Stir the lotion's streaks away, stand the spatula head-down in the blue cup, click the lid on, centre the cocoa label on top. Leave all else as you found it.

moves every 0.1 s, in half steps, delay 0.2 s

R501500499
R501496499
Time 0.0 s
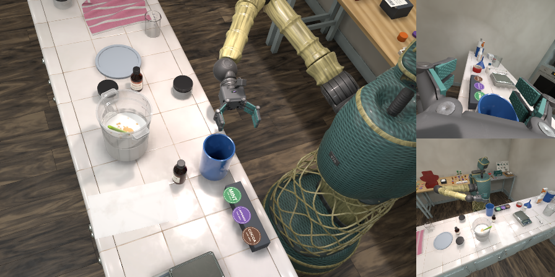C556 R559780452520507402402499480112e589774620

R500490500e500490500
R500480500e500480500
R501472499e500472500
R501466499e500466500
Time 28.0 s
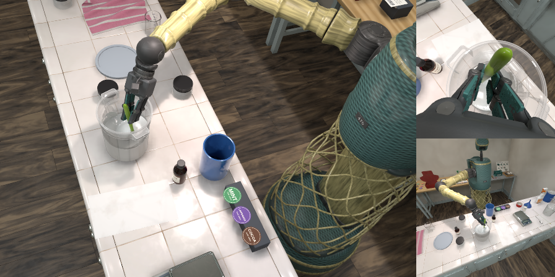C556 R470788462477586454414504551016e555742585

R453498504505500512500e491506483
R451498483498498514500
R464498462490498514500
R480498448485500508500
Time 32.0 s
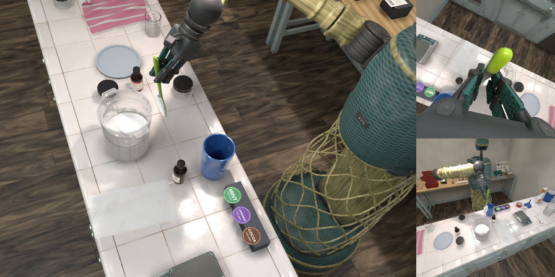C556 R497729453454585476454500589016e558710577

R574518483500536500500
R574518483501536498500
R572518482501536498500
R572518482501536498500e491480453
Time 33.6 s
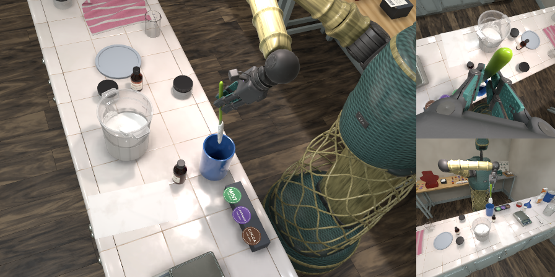C556 R540740443450586513526500597016e559690555

hold
hold
hold
hold
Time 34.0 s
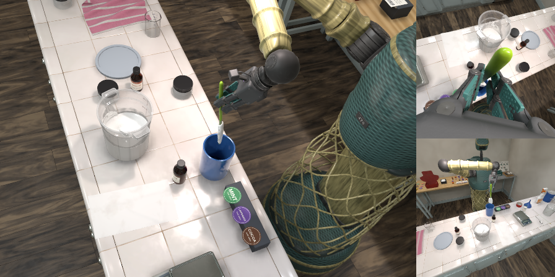C556 R540740443450586513526500597016e559690555

hold
hold
hold
hold
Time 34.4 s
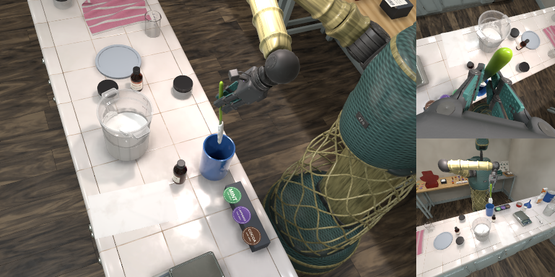C556 R540740443450586513526500597016e559690555

hold
hold
hold
hold
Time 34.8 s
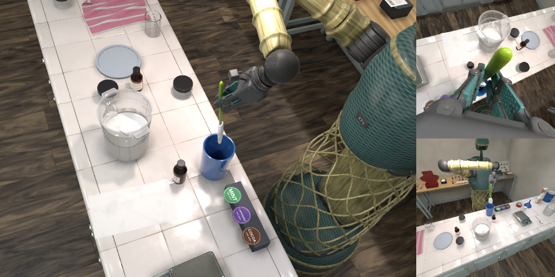C556 R540740443450586513526500597015e559690555

R502516501
R502536501501500498500
R499562502499500496500
R499580502498500493500
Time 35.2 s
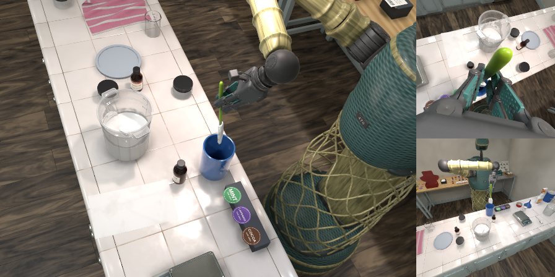C556 R541743443450586513526500597015e558691555

R499586502498500493500e480544502
R499582504498500493500e482544503
R499578504498500493500e484542504
R497574503498500493500e486540506
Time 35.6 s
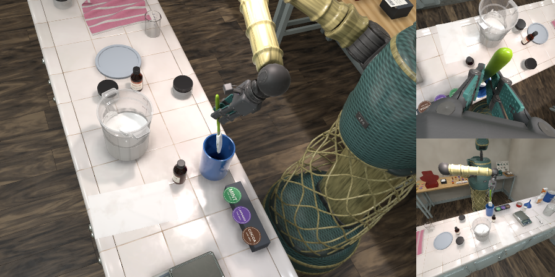C556 R540762444455589512526500597015e554700556

R493568502497500491500e488540507
R491564503497500489500e489538509
R491558503497500489500e489540509
R489552503497500489500e491534508
